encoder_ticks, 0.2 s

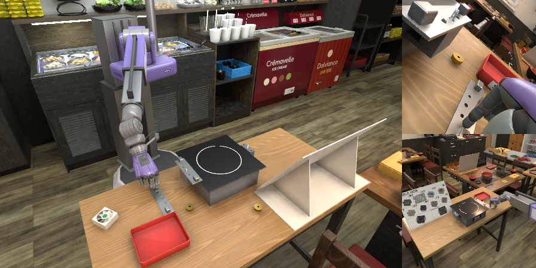R joints 37 75 196 25 -38 -37, 703 -407 19, 9 -1 -100, 96 -25 9, 9, tips 17 26 122, 18 68 123, 7 32 72, -8 28 66, -17 31 57. Torso joints 706. Base. Camera 1285 -742 668, -60 59 -54, 71 71 0
2466,2899,196,2335,1620,1627,9,17,26,122,18,68,123,7,32,72,-8,28,66,-17,31,57,706,0,0,2048

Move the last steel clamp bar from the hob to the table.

2466,2899,196,2335,1620,1627,15,16,23,122,16,71,123,7,35,83,-9,29,71,-17,31,65,706,0,0,2048
